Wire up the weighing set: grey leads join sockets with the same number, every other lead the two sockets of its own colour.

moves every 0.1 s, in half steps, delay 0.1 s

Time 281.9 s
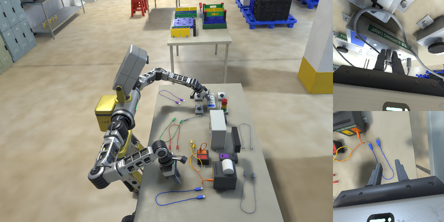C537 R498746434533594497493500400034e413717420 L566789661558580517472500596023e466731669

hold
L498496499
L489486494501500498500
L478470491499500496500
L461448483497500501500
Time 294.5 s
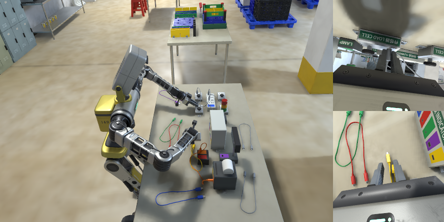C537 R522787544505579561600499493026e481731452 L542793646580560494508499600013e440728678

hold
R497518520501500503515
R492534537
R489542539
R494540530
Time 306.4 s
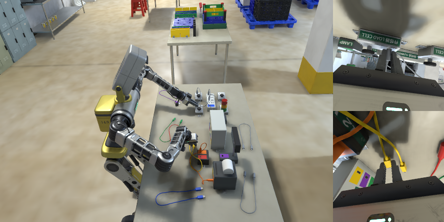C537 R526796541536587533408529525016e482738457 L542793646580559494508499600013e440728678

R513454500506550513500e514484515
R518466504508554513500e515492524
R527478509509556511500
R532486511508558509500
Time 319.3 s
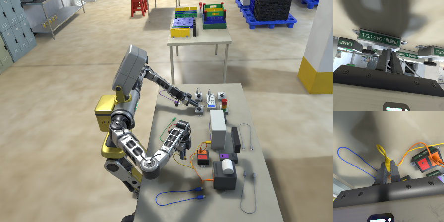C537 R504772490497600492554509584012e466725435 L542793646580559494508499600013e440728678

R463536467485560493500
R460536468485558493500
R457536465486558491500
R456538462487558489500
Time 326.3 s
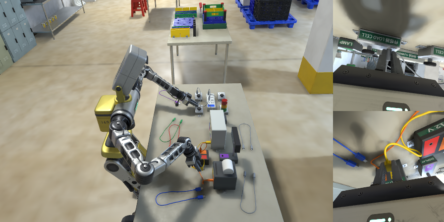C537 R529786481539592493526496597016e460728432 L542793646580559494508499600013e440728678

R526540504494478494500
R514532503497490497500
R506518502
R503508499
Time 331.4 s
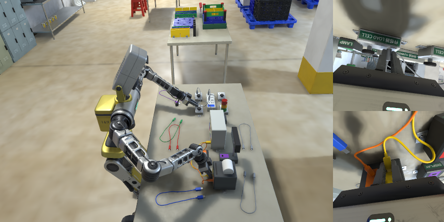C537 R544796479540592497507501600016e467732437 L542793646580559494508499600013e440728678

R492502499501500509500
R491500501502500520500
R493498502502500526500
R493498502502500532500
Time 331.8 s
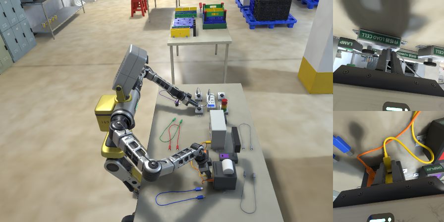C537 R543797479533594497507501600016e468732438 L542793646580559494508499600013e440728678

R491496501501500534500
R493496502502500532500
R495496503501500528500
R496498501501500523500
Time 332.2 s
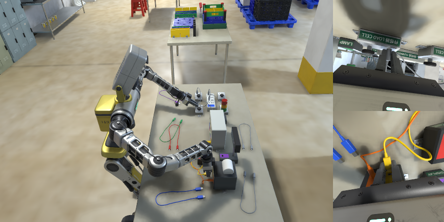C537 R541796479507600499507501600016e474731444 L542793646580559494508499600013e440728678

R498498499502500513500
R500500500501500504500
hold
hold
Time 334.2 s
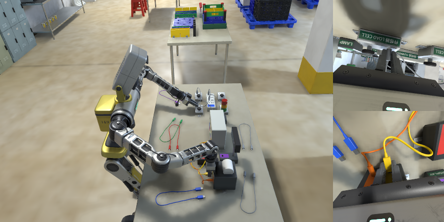C537 R542795478499600499507501600016e478731448 L542793646580559494508499600013e440728678

R508502501
R506502500
hold
R500502500500500500500 L502502501
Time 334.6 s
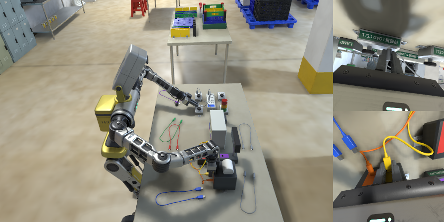C537 R543796479499600500507501600016e479731450 L542793646580559494508499600013e440728678

R500500500
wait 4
R501498498
R503496499
R504496499499502497500
R507494498
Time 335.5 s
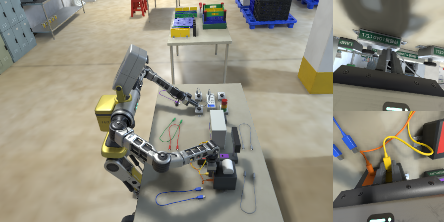C537 R543796479498600500507500600016e479731450 L542793646580559494508499600013e440728678

hold
R509492497
R511492497
R513492498
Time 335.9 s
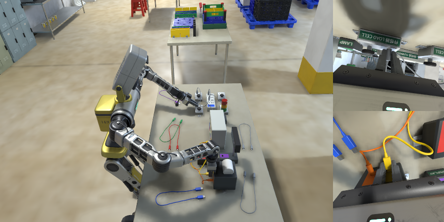C537 R544796479498600499507501600016e479731450 L542793646580559494508499600013e440728678

R514492496
hold
R514492496
hold
R502500501500500500500
hold
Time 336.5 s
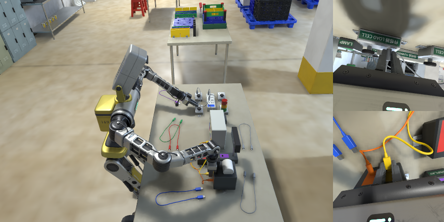C537 R544796479497600500507501600016e480731450 L542793646580559494508499600013e440728678

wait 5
R502498501
R502496501
R504494499
R504492499
R504490499
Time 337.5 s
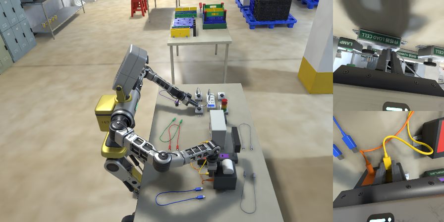C537 R544795479497600500507501600016e480731451 L542793646580559494508499600013e440728678

hold
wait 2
R504490499499500497505
hold
R506490500
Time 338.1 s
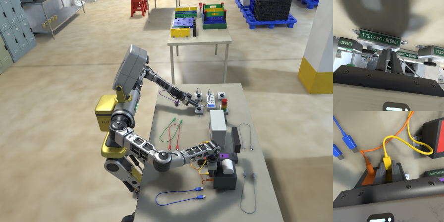C537 R544795479496600500507501600016e480731451 L542793646580559494508499600013e440728678

hold
hold
R508490501
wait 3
R508490501501500492507
R508490501500500487500
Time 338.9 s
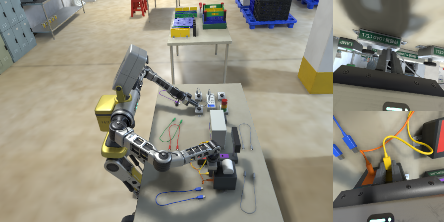C537 R544795479496600499507501600016e480731451 L542793646580559494508499600013e440728678

R509490499499500483500
R509492499500500481500
R509492499498500480500
R508492501499502478500
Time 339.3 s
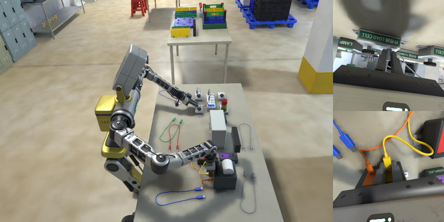C537 R544795479507600499507500600017e477731447 L542793646580559494508499600013e440728678

R508492501499502478500
R506492500499500478500
R506492500499500478500
R506492500500500481500
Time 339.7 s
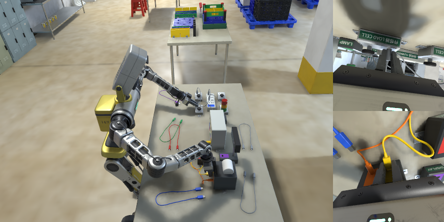C537 R544795479518598498507501600017e473732443 L542793646580559494508499600013e440728678

R506492500499500483500
R506492502501500485500
hold
R504492501
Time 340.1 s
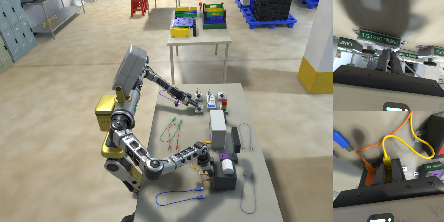C537 R545795479529596498507500600017e470732440 L542793646580559494508499600013e440728678

R504492501499500496500
hold
hold
R499496502
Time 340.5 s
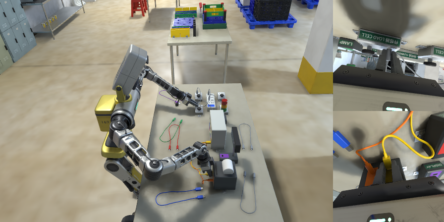C537 R545795479530595497507500600017e469732439 L542793646580559494508499600013e440728678

R493500502
R487502502
R482506503
R483514501
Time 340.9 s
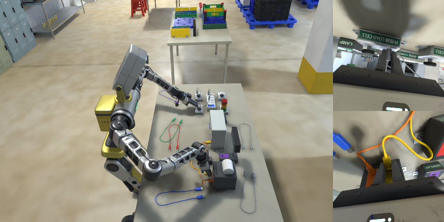C537 R543795479532595497507500600016e468732439 L542793646580559494508499600013e440728678

R487522500
R494526500e500502500
R497526501
R500518500
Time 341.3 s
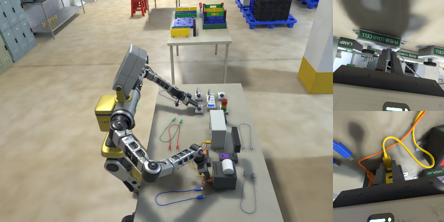C537 R541800479531595497507500600016e467733438 L542793646580559494508499600013e440728678

R500514500
R500508500
R500506500500500500519
hold
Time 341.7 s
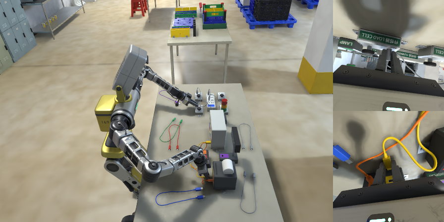C537 R541802479532595498507500600017e467734438 L542793646580559494508499600013e440728678

hold
hold
hold
hold
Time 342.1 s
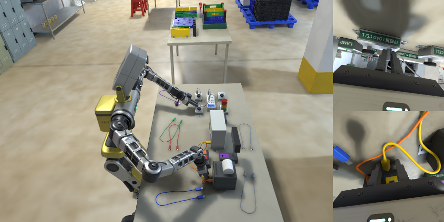C537 R541802479531595498507500600035e467734438 L542793646580559494508499600013e440728678

hold
hold
R499498502
hold
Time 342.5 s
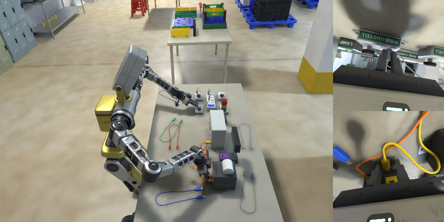C537 R541802479531595498507500600036e467734438 L542793646580559494508499600013e440728678

hold
hold
R497498497499500502497
R495498496
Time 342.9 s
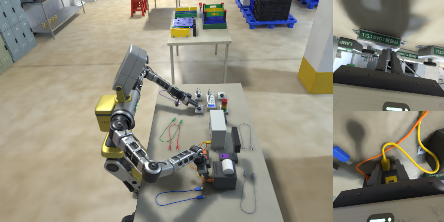C537 R540802479531595498507500600035e467734438 L542793646580559494508499600013e440728678

R493498496500500500497
R493500496
R495500496500500500497
hold
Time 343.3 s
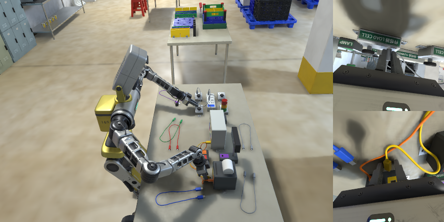C537 R539802478531595497507500600026e466734437 L542793646580559494508499600013e440728678

hold
R502500501500500500497
hold
R502500501500500500497
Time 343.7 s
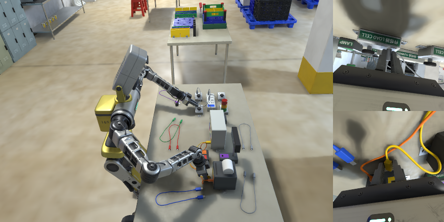C537 R539801478531595497507500600023e466734437 L542793646580559494508499600013e440728678

hold
R500500500500500500497
hold
R500502500
R500504500
R500506500
R500508500
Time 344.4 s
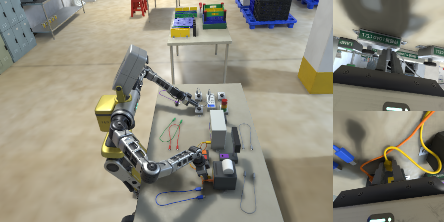C537 R539801478531595497507500600020e466734437 L542793646580559494508499600013e440728678

R500508500
hold
hold
hold
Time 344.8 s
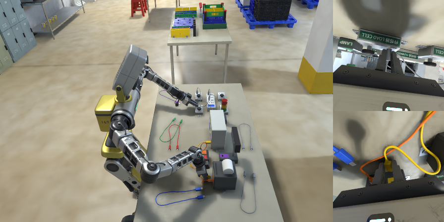C537 R539802478531595498507500600020e466734437 L542793646580559494508499600013e440728678

hold
R502502501500500500497
hold
hold
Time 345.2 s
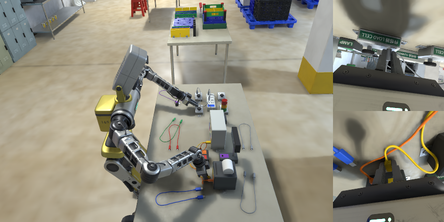C537 R539802478531595497507500600018e466734437 L542793646580559494508499600013e440728678

hold
hold
R500500500500500500492
R499496502500500500492
R497490503500500500492
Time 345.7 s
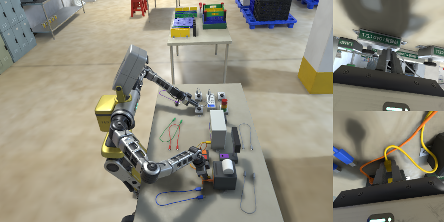C537 R539802478531595498507500600016e466734437 L542793646580559494508499600013e440728678

R496482507
R492474512
R491470516
R489474513
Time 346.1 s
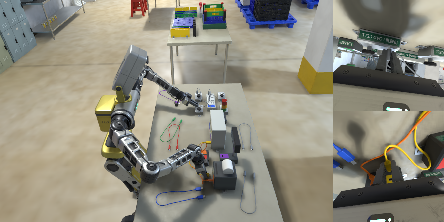C537 R537798480531595498507500600016e465733436 L542793646580559494508499600013e440728678

R492482510
R496488507
R499494504
R499498502
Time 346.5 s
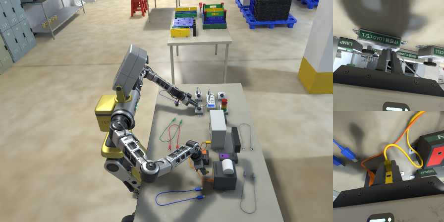C537 R536794482531595498507500600016e465732436 L542793646580559494508499600013e440728678

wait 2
R503500499
R506500496
R508500494
R508500494
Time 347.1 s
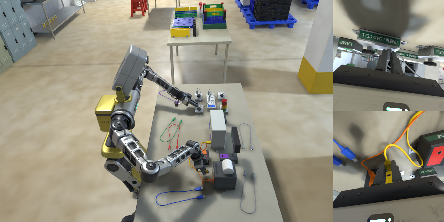C537 R536794482531595498507500600016e465731436 L542793646580559494508499600013e440728678

R508500494
R508500494
R509500492
R509500492
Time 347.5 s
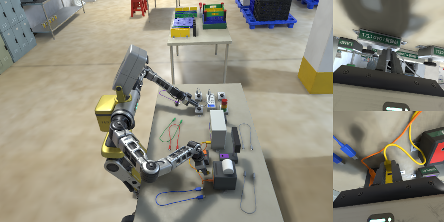C537 R538794480531595498507500600016e465731436 L542793646580559494508499600013e440728678

R510500495
R509500497
R511500499
R510500501
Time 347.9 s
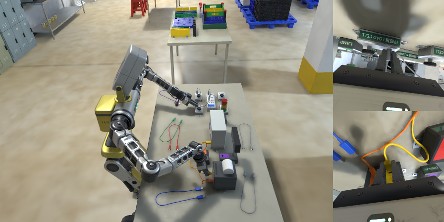C537 R540794479531595498507500600016e466731437 L542793646580559494508499600013e440728678

R510500501
R511500499
R513500498
R515498499
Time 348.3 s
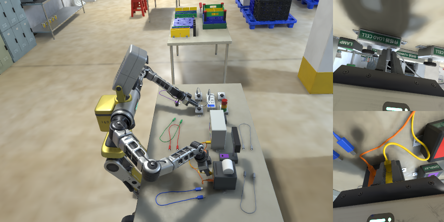C537 R541794479531595498507500600016e467732438 L542793646580559494508499600013e440729678

R518498497
R520498498
R524496497
R524496497
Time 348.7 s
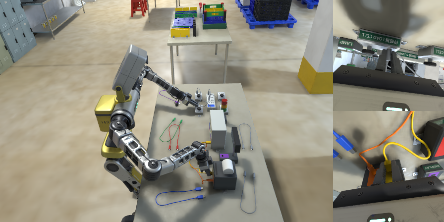C537 R542794479529596498507500600016e468732438 L542793646580559494508499600013e440729678

R524496497
R528494497
R530494497
hold
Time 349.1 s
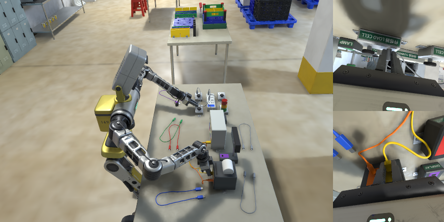C537 R543794479528596498507500600016e469732439 L542793646581559494508499600013e440729678

hold
R515498499
R503500499
R500502500
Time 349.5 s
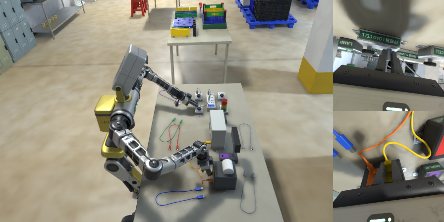C537 R543794479527596498507501600016e469732439 L542793646581559494508499600013e440729678

R501500503501502496510
R501500503
R500502500500500500500
R499502497 L502500501
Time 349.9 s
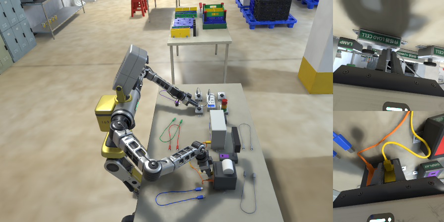C537 R543794479531595498508500600026e468732438 L542793646580559494508499600013e440728678

R498498499e501490498
R495482503498500506500
R488464504499498510500
R479440514497494508500
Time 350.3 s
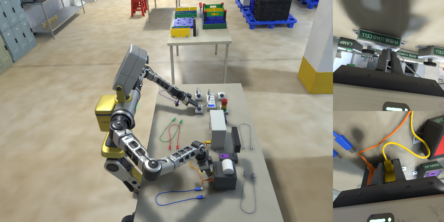C537 R542794479531595498508500600026e468730438 L542793646580559494508499600013e440728678

R470422526492490506506
R462424544485480508500
R457440559479468512500
R456458570477460518500
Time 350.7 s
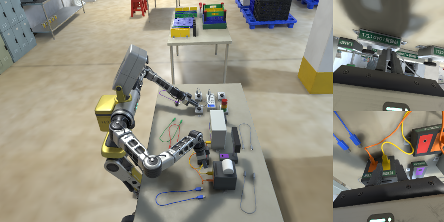C537 R536778485525597494499507600032e470725438 L542793646580559494508499600013e440728678

R455472573479458520500
R455482573482456522500e546478551
R456488574486454523500
R458492575489452522500
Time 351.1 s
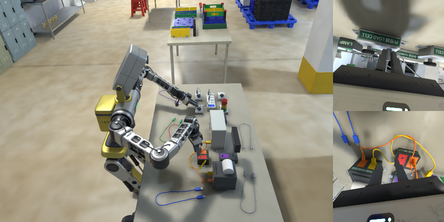C537 R526771500515598485467519592032e479720447 L542793646580559494508499600013e440728678

R458496575487450521500
R459500573485450518500e539486566
R460502571482452517500e535466571
R461504567477454518500e535452590
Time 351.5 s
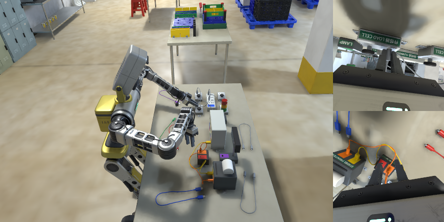C537 R517770516507597479433520571032e487717460 L542793646580559494508499600013e440728678

R461506565472456520500e531450603
R462508563470460522500e523450615
R463510561467462523500e512450628
R460518563468464525500e503468632
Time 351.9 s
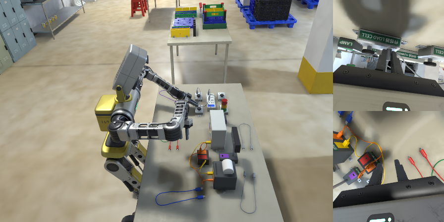C537 R509771530503592461411520541032e494707482 L542793646580559494508499600013e440729678

R460528563472468527500e494490626
R466540552479472527500e491516602
R473548537484478522500
R483546520491486516500
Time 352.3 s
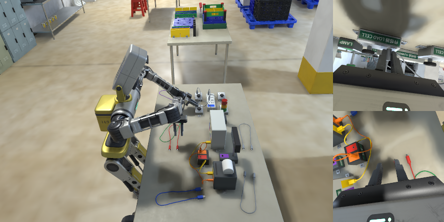C537 R500777543498582442401508515032e493704508 L542793646580559494508499600013e440729678

R492538506495492509500
R498522499
hold
hold
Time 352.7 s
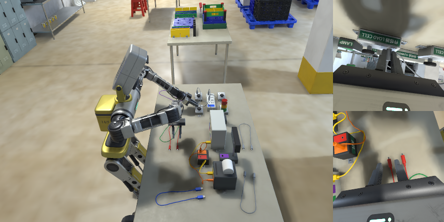C537 R498785545496578438400500507032e493711514 L542793646580559494508499600013e440729678

hold
R501520492500498500500
R501540484500496500500
R500550481502496501500
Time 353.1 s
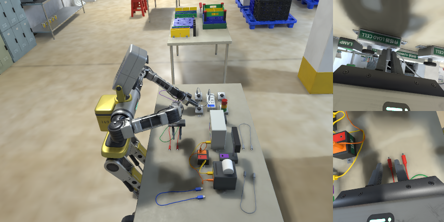C537 R498787544496578438400500506032e493712514 L542793646580559494508499600013e440729678

R501552484502496501500
R500548487500496500500
R501542492e498518506
R501532496
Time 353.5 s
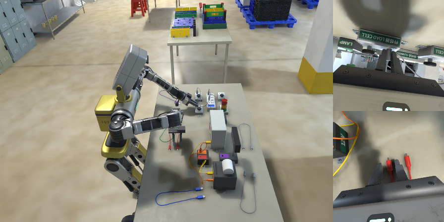C537 R498797541498579438400500504032e494718512 L542793646580559494508499600013e440729678

R501522498
hold
hold
R500502500502500501468
